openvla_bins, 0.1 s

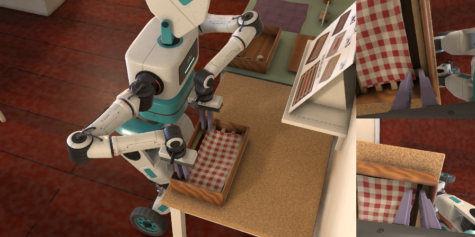R 22 214 1656, 15 60 79, -92 -20 33, 16. L 120 33 1822, 10 71 70, -92 -21 33, 16. Base. Camera 1412, -4 -69 -72

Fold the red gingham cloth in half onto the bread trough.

127 121 122 128 127 129 39 127 121 122 129 127 129 39 128 128 128
